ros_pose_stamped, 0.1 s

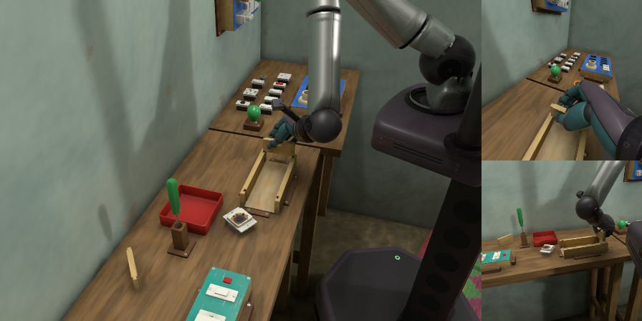R 392 238 82, 54 19 -82, 48 -87 12, 6, tips 16 36 124, 21 58 125, 4 56 124, -12 53 121, -28 54 109. Camera -138 954 682, 54 -60 -60, -75 -66 -2
pose: {position: {x: 0.3918, y: 0.2381, z: 0.0820}, orientation: {x: -0.920, y: -0.254, z: -0.299, w: 0.019}}
gripper: {position: 0.0058}
thumb: {thumb_x: 0.0155, thumb_y: 0.0360, thumb_z: 0.1240}
index: {index_x: 0.0212, index_y: 0.0578, index_z: 0.1247}
middle: {middle_x: 0.0040, middle_y: 0.0557, middle_z: 0.1245}
ring: {ring_x: -0.0117, ring_y: 0.0532, ring_z: 0.1209}
little: {little_x: -0.0280, little_y: 0.0542, little_z: 0.1093}

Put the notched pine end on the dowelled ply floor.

pose: {position: {x: 0.3928, y: 0.2365, z: 0.0779}, orientation: {x: -0.918, y: -0.255, z: -0.303, w: 0.027}}
gripper: {position: 0.0000}
thumb: {thumb_x: 0.0145, thumb_y: 0.0540, thumb_z: 0.1174}
index: {index_x: 0.0206, index_y: 0.0468, index_z: 0.1204}
middle: {middle_x: 0.0043, middle_y: 0.0507, middle_z: 0.1222}
ring: {ring_x: -0.0114, ring_y: 0.0502, ring_z: 0.1198}
little: {little_x: -0.0271, little_y: 0.0547, little_z: 0.1093}
